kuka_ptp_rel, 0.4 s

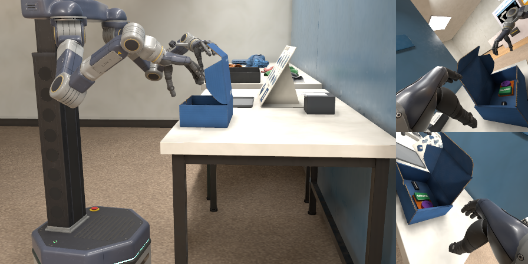R joints 61 57 -41 78 84 -82 -46, 556 -343 937, 25 23 -94, 69 63 34, 80, tips 15 0 125, 21 96 125, 4 95 125, -12 94 121, -28 95 107. L joints 62 56 -68 105 94 -45 -30, 527 106 992, 39 -53 -76, -47 59 -65, 96, tips 15 12 123, 21 -102 126, 4 -106 126, -12 -107 122, -28 -103 103. Torso joints 488. Base. Camera 926 -1693 1090, -23 95 -21, 97 23 -1

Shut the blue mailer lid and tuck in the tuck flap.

R: PTP_REL {A1 -4.75, A2 1.85, A3 0.90, A4 -5.60, A5 1.45, A6 3.50, A7 -2.59}
R: GRIP(67.9)
R: SET_thumb({thumb_x 0.1, thumb_y 5.2, thumb_z 0.0})
R: SET_index({index_x -0.1, index_y -6.7, index_z 0.0})
R: SET_middle({middle_x 0.1, middle_y -4.5, middle_z 0.0})
R: SET_ring({ring_x 0.1, ring_y -5.4, ring_z 0.0})
R: SET_little({little_x 0.6, little_y -5.5, little_z 1.6})
L: PTP_REL {A1 -10.11, A2 -3.56, A3 12.05, A4 -15.31, A5 20.32, A6 -8.31, A7 -27.51}
L: GRIP(95.7)
